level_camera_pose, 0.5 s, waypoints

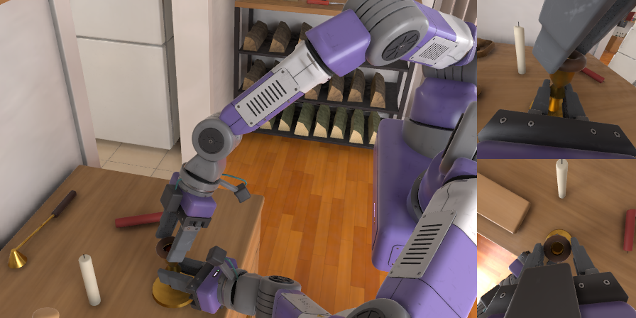R -112 603 598, -38 91 -18, -44 0 90, 53. L -116 676 601, -86 21 47, 48 0 88, 26. Camera 726, 1 57 82, 100 -2 0
R472651400462591482456500590053 L471669400414521547548500588026

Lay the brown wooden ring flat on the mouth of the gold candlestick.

R472651400462591482456500590070 L471669400414521547548500588000
